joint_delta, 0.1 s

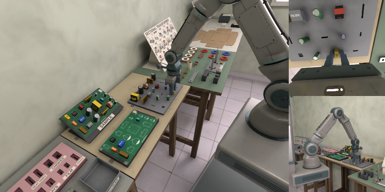R joints 6 35 6 115 -7 31 -6, 518 -5 827, 0 0 -100, 21 -98 0, 22. Torso joints 492. Base. Camera 99 608 1398, 57 -53 -63, -73 -68 -9

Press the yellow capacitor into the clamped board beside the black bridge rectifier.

R500500500500500500500478
